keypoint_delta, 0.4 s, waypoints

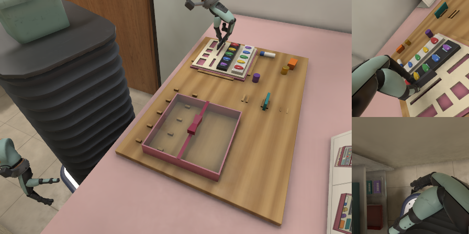R -427 704 312, 88 47 -3, -44 80 -41, 81, tips 13 -10 103, 18 89 104, 3 90 105. L 151 384 708, 3 100 -2, -91 3 41, 0, tips 13 -33 104, 14 -45 105, 5 -38 52. Base. Camera 1255, -2 74 67, 100 2 0

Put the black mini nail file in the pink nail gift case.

R500500500501500499501500500t500500500i500500500m500500500 L500513505502500501502500501t502490497i502511496m500500500 B500500500
